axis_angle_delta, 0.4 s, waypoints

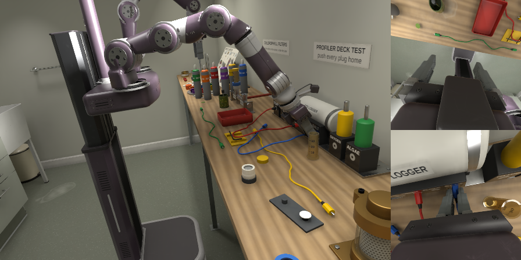R 649 -315 907, 52 0 -85, -1 -100 0, 14. L 359 200 1170, 0 0 -100, 0 -100 0, 94. Base. Camera 188 -1103 1293, 7 93 -36, 98 -13 -13

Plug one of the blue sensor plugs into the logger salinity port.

right position: 0.1 0.0 0.0; rotation: -0.03 -1.00 0.04 1.1; gripper: 0.0
left position: 0.3 0.0 -0.1; rotation: -0.09 1.00 0.02 0.1
base: 0.0 0.0 0.1
